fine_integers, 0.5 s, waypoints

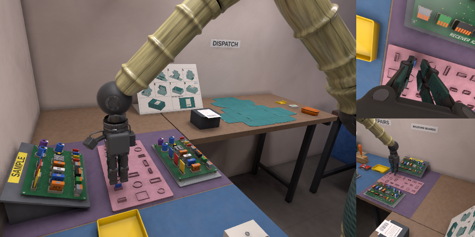R 797 -165 51, 1 0 -100, 41 -91 1, 18. Base. Camera 651 370 448, -3 -93 -37, -100 1 6
79725,-16545,5067,30661,6638,74,1784,0,0,0

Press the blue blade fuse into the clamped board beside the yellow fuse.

79573,-16247,2967,30663,6639,100,1783,3,1,0
